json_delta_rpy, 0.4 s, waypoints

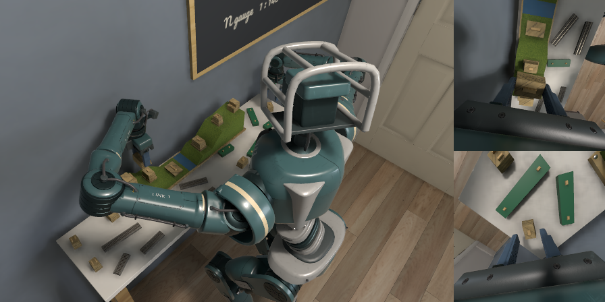R 416 -464 67, 0 0 -100, 57 82 0, 43. L 464 212 188, 0 1 -100, -100 8 0, 53. Base. Camera -199 566 1034, 42 -51 -75, -74 -67 3

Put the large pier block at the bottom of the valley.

{"right": {"position": {"x": 2.7, "y": -5.0, "z": -8.6}, "rotation": {"roll": -0.3, "pitch": -0.2, "yaw": -0.1}}, "left": {"position": {"x": -1.8, "y": -89.4, "z": -46.1}, "rotation": {"roll": -0.1, "pitch": 0.1, "yaw": 2.3}, "grip": 0.40}, "base": {"forward": 0.2, "left": -0.2, "turn_left": 0.0}}
